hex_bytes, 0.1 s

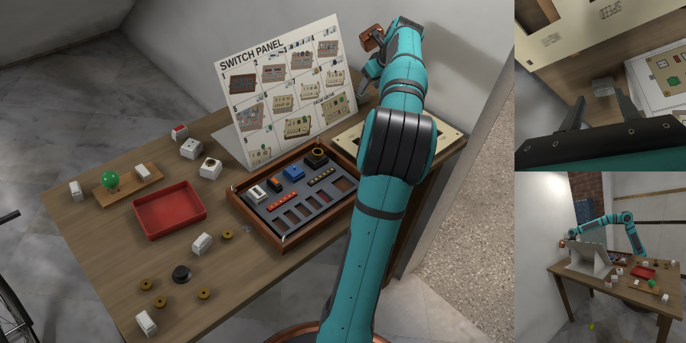R 359 811 1138, -18 94 29, -86 -1 -51, 54. Base. Camera 1710, 1 72 69, 100 -2 0

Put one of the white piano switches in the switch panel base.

800800800800800800825800800800
